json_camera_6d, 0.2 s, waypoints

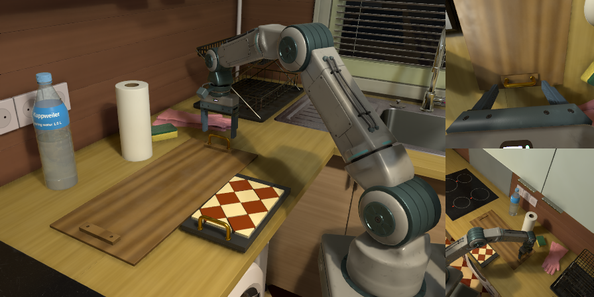R -12 -56 1253, -2 90 43, -87 -22 44, 92. Base. Camera 559, 2 -90 -43
{"arm": {"position": [-0.012, -0.056, 1.253], "rotation": [-0.493, 0.364, -0.790, -0.870, -0.224, 0.440], "gripper": 0.092}, "base": [0.000, 0.000, 0.000]}

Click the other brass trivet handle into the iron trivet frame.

{"arm": {"position": [-0.011, -0.036, 1.262], "rotation": [-0.494, 0.364, -0.789, -0.869, -0.224, 0.441], "gripper": 0.088}, "base": [0.000, 0.000, 0.000]}
